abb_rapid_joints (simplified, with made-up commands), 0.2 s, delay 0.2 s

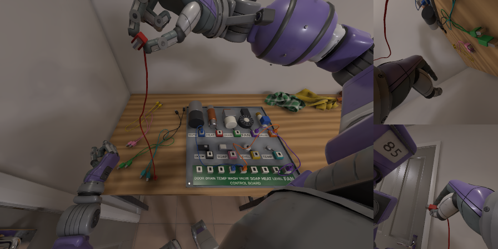R joints 103 74 -79 119 7 46 120, 320 -82 1351, -28 85 -44, 31 51 80, 2, tips 16 35 124, 16 60 125, 7 44 66, -10 42 59. L joints -2 24 -17 117 8 -1 -79, 458 137 1000, 98 21 4, -21 98 -5, 12, tips 15 -27 124, 15 -66 125, 6 -43 74, -10 -40 66. Torso joints 517. Base. Head -28 50. Camera 97 -36 1409, 57 -30 -77, -47 -88 0
T_ROB_R: MoveAbsJ [102.9,73.9,-79.2,119.4,6.7,45.6,120.1], v10, fine, tool0;
T_ROB_R: g_MoveTo 2.2;
T_ROB_R: Set_thumb [16.1,34.7,124.0];
T_ROB_R: Set_index [15.7,59.7,125.0];
T_ROB_R: Set_middle [6.8,44.1,66.0];
T_ROB_R: Set_ring [-10.0,42.0,58.6];
T_ROB_L: MoveAbsJ [-1.8,24.0,-16.8,116.9,8.1,-1.1,-79.3], v10, fine, tool0;
T_ROB_L: g_MoveTo 12.3;
T_ROB_L: Set_thumb [14.8,-27.5,124.0];
T_ROB_L: Set_index [14.9,-66.4,125.3];
T_ROB_L: Set_middle [6.5,-43.2,74.0];
T_ROB_L: Set_ring [-9.8,-40.3,65.8];
Set_torso [517.3];
Set_base [0.0,0.0,0.0];
Set_head [-28.0,49.9];

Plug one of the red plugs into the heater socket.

T_ROB_R: MoveAbsJ [97.4,91.4,-81.0,123.2,-3.6,46.3,106.2], v400, fine, tool0;
T_ROB_R: g_MoveTo 0.0;
T_ROB_R: Set_thumb [17.1,44.8,121.0];
T_ROB_R: Set_index [17.6,49.6,121.1];
T_ROB_R: Set_middle [6.8,45.3,63.6];
T_ROB_R: Set_ring [-10.0,43.2,55.9];
T_ROB_L: MoveAbsJ [-1.9,24.0,-16.7,116.8,8.1,-1.1,-79.3], v10, fine, tool0;
T_ROB_L: Set_thumb [14.8,-27.4,124.0];
T_ROB_L: Set_index [14.8,-66.0,125.9];
T_ROB_L: Set_middle [6.4,-43.3,74.2];
T_ROB_L: Set_ring [-9.8,-40.3,65.9];
Set_base [0.0,0.1,0.0];
Set_head [-27.9,49.9];
